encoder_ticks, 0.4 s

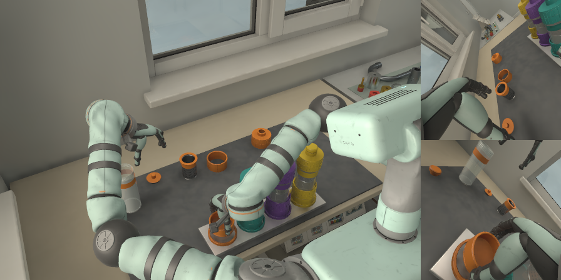R joints 116 7 -90 97 -146 104 -92, 387 155 79, 0 1 -100, 100 -6 0, 61, tips 12 2 104, 18 76 105, 3 76 105. L joints 74 57 -29 71 131 -107 -5, 596 257 199, 0 0 -100, -39 92 0, 81, tips 12 7 104, 18 -87 105, 3 -87 105. Torso joints 220. Base. Camera -157 447 886, 68 -34 -65, -46 -89 -3
3367,2128,1026,3149,391,3234,1004,61,12,2,104,18,76,105,3,76,105,2888,2692,1713,2854,3534,827,1986,81,12,7,104,18,-87,105,3,-87,105,220,0,0,2048

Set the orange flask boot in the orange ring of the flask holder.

3372,2127,1006,3153,408,3207,1027,46,13,13,104,18,69,105,3,73,105,2887,2692,1712,2854,3533,828,1986,81,12,7,104,18,-87,105,3,-87,105,221,0,0,2048
